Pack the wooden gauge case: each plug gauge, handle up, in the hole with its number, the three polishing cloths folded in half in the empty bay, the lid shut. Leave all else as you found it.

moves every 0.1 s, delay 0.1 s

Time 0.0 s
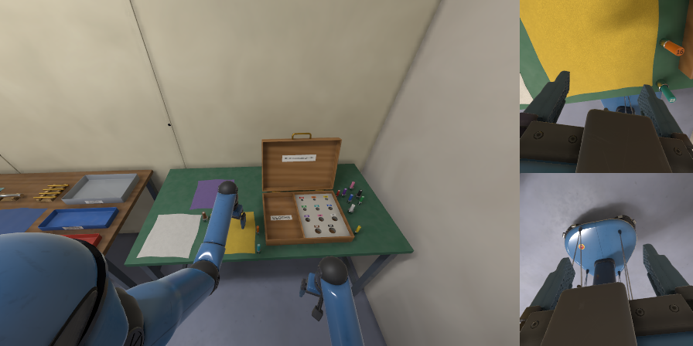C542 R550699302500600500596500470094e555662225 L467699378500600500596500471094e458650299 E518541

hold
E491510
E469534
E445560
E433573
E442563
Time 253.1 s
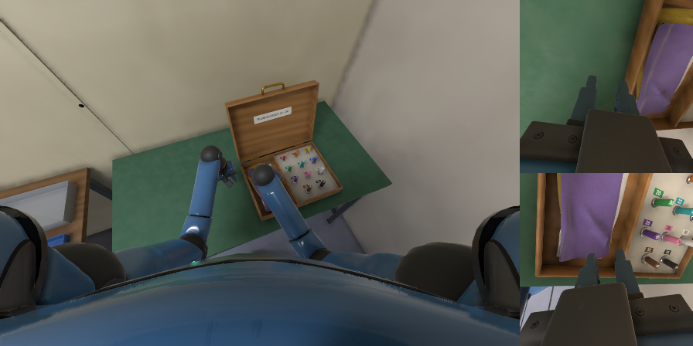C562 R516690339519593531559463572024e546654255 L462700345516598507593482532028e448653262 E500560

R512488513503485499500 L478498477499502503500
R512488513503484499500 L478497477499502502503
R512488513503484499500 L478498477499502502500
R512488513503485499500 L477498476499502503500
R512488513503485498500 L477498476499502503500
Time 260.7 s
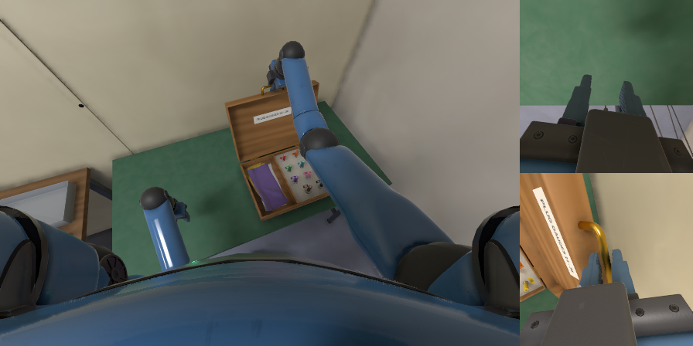C562 R511634431479583551469445577013e538602324 L419696300500600500598500519040e452654228 E500560

R500499500500500500496
hold
R500499500501500500497
hold
hold
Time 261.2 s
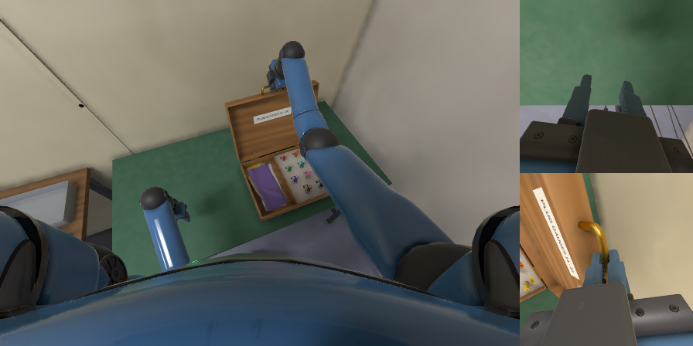C562 R511634430479583551470445578010e538603323 L419696299500600500598500519040e452654228 E500560

hold
R502498496500499499500
R503496492
R506495486
R508494481500499498500
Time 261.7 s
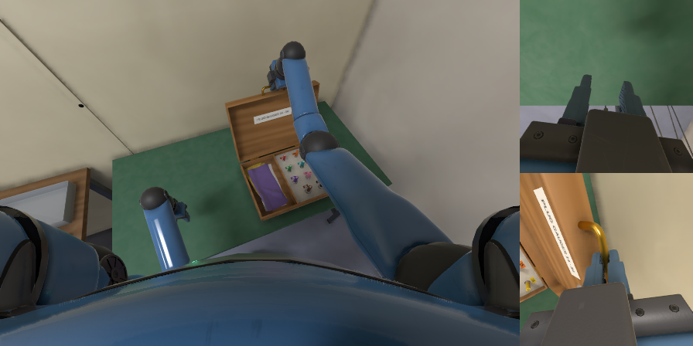C562 R512634428479583551470445578010e539607321 L419696299500600500598500519040e452654228 E500560

R510493476
R511494474
R511495474
R511496474
R511498474
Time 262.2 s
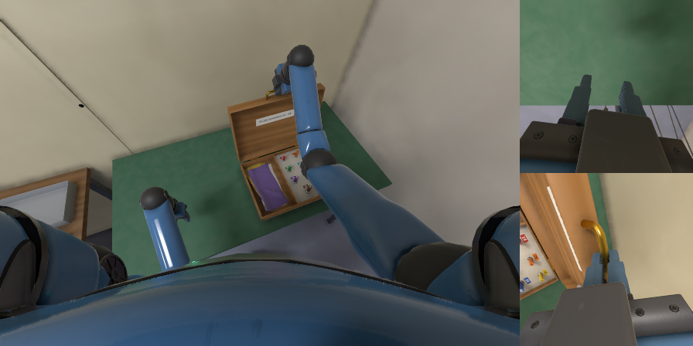C562 R517630415479583551470445578010e542619314 L419696300500600500598500519040e452654228 E500560

R511499474500499499500
R511500473
R512501473
R512502474
R511503474
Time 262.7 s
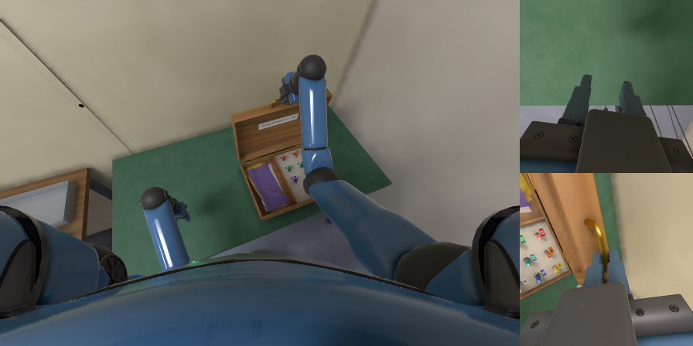C562 R523629401479583552470444577010e545629306 L419696300500600500598500519040e452654228 E500560

R511505474
R512506474
R512507475
R511508475500499499500
R511509475
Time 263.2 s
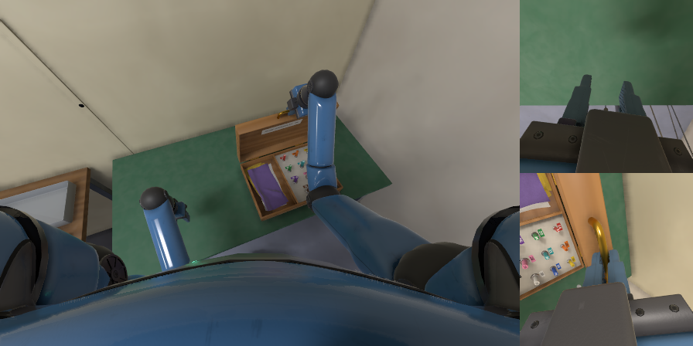C562 R530632385479583552470444577010e548638296 L419696300500600500598500519040e452654229 E500560

R511510476
R511511477
R511512477
R511513477
R511514478
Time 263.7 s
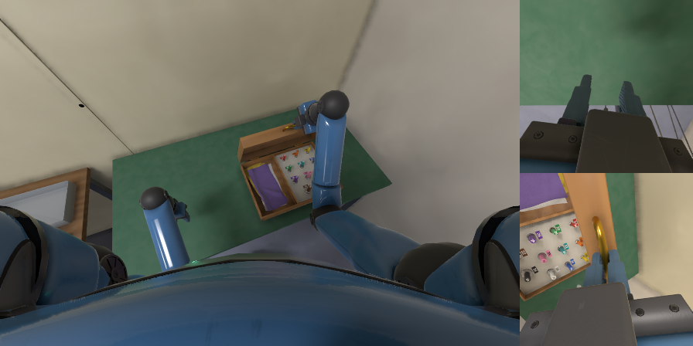C562 R535637371479583552469444577010e552645284 L419696300500600500598500519040e452654229 E500560

R511515478
R511515479
R510515482
R508513485
R507511489
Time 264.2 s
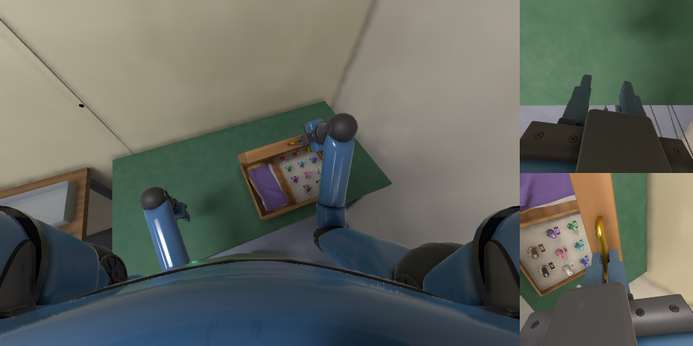C562 R540643360479583552469444577010e554650272 L419696300500600500598500519040e452654229 E500560

R505508493
R503504498
R502502501
hold
hold
R503504499501500499500
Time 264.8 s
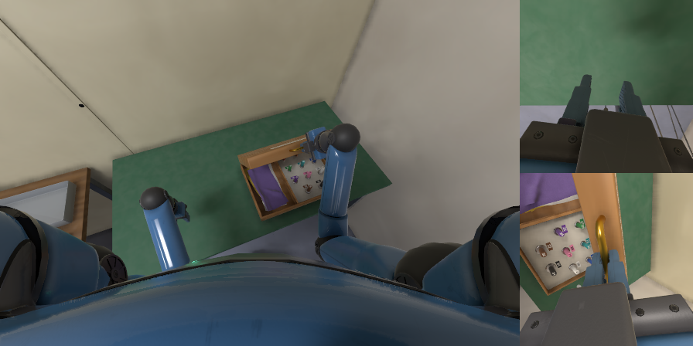C562 R541646357479583552469444577010e554651268 L419696300500600500598500519040e452654229 E500560

R505507497
R506511494
R508514491
R509517488501499499500
R510520487
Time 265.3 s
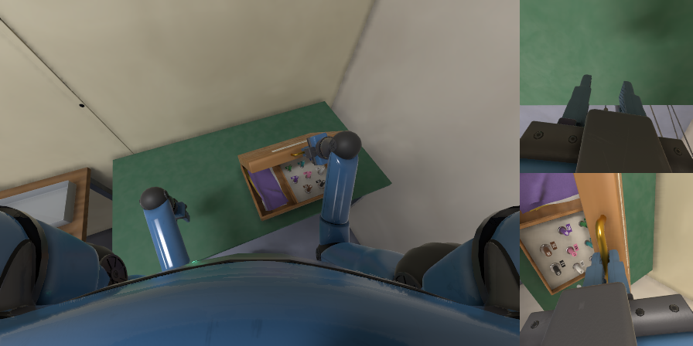C561 R543650352479583552469444576010e555654259 L420696300500600501598500519040e453654229 E500560

R510522486499500498500
R510522486497500497500
R510523487495500497500
R510523487495500497500
R509524487495500497500
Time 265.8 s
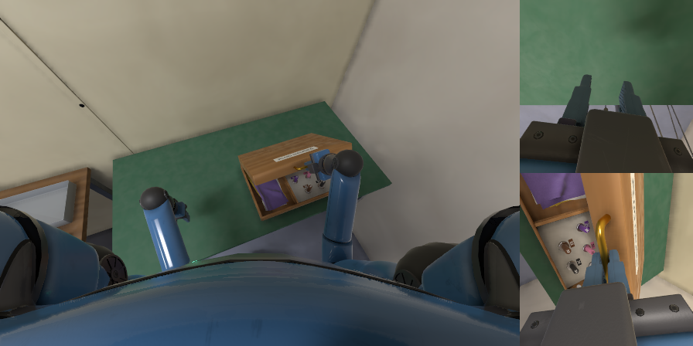C561 R547661343481586548468448579010e555655247 L420696300500600501598500519040e453654229 E500560

R509524488495500497500
R509525489495500497500
R509525489496500497500
R508525490496500497500
R508525491495500497500
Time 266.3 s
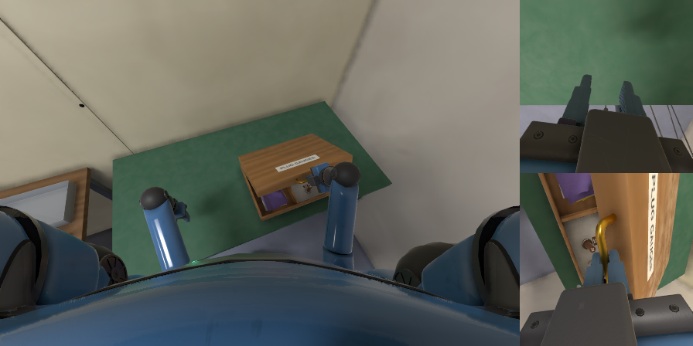C561 R550674334484590540466457584010e554655239 L420696300500600501598500519040e453654229 E500560

R507525491495500497500
R507526492495500497500
R507526493495500498500
R506526493495500498500
R506527494495500497500
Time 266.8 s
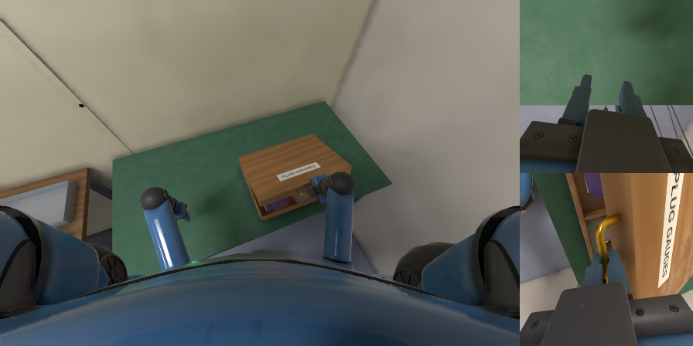C561 R553687328488594531464467587010e553655234 L419696300500600500598500519040e452654229 E500560

R505527495495500497500
R505526496496500498500
R505526497496500498500
R504524498496500497500
R503521499496500498500
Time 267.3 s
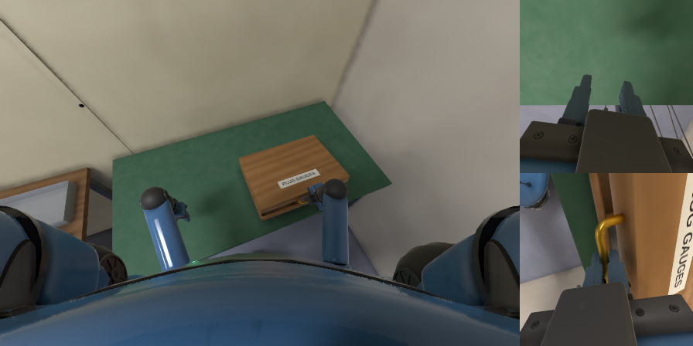C561 R555702324491597522463476590010e553654232 L419696300500600500598500519040e452654229 E500560

R503515500497500499500
R502510501498500499500
R502505502
hold
R502500503
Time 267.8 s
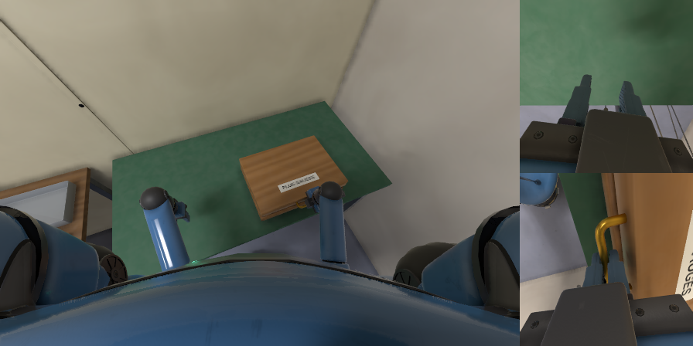C562 R555708323493598518462481591010e553655233 L419696300500600500598500519040e452654229 E500560

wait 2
R502500503
R502501503
R502502503500500499500
R502503503
R502503503
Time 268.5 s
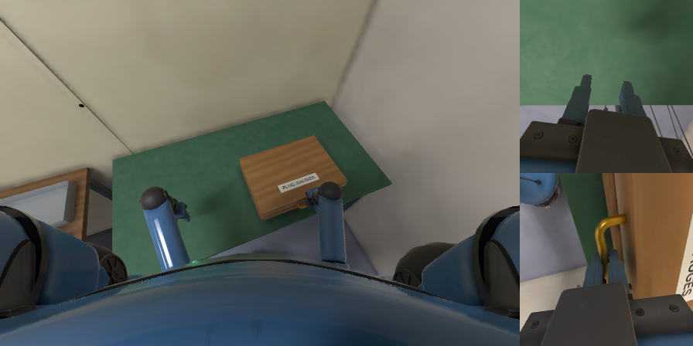C562 R555709323493598517462482591010e553655233 L419696300500600500598500519040e452654229 E500560

R502504503500500499500
R502504503
R501504503
R501504503500500499500
R501504504
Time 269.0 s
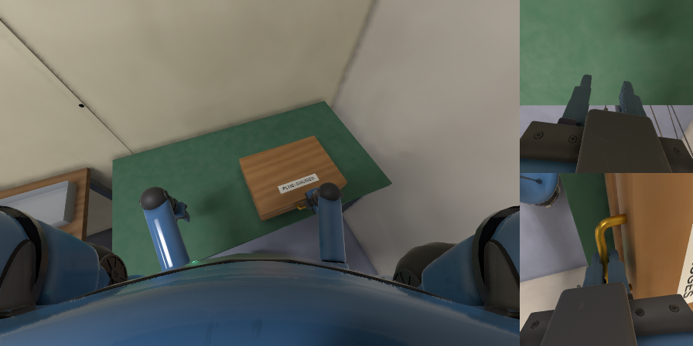C562 R555711323494598516462483591010e553655233 L419696300500600500598500519040e452654229 E500560

R501503504
R501503504500500500500
R501504504
R501504504500501499500
R501504504
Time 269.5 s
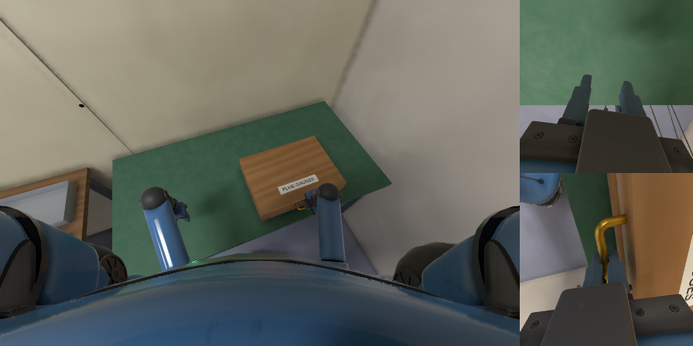C561 R555713323494599515462484591010e553655234 L419696300500600500598500519040e452654229 E500560

R500500501500500500500
hold
hold
hold
hold
